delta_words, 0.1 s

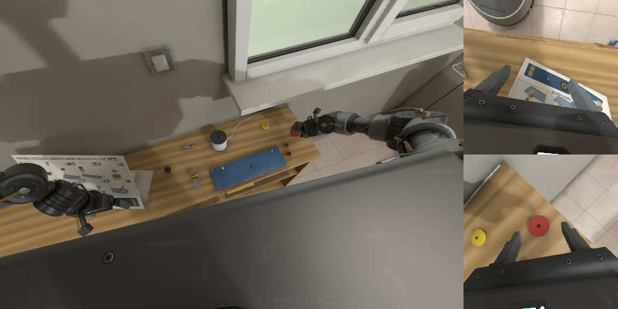R 370 778 534, 12 85 52, 98 0 -22, 76. L -452 669 101, 0 100 0, -97 0 -24, 110. Base. Camera 850, 0 90 44, 100 0 0

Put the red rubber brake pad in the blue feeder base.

R left 1 down 9 away 3 tipaway 0 L left 1 B500500500
